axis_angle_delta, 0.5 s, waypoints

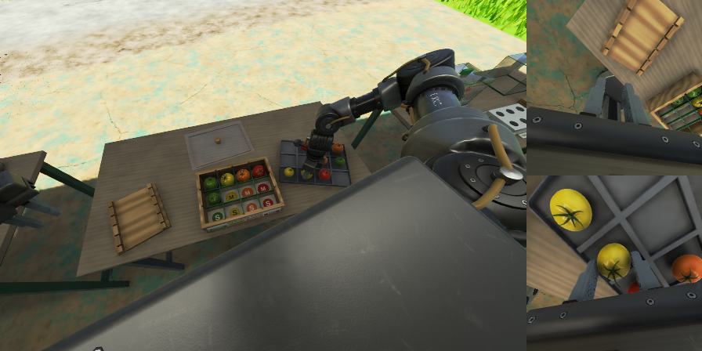R 386 -400 42, 0 0 -100, 55 -83 0, 48. L 460 370 307, 0 0 -100, 40 -92 0, 26. Base. Head -28 59. Camera 110 -31 715, 45 -23 -86, -46 -89 0

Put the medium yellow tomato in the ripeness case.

right position: 0.1 0.6 5.7; rotation: 0.02 0.16 -0.99 0.1; gripper: 4.6
left position: 0.0 0.0 0.0
base: 0.0 0.0 0.0
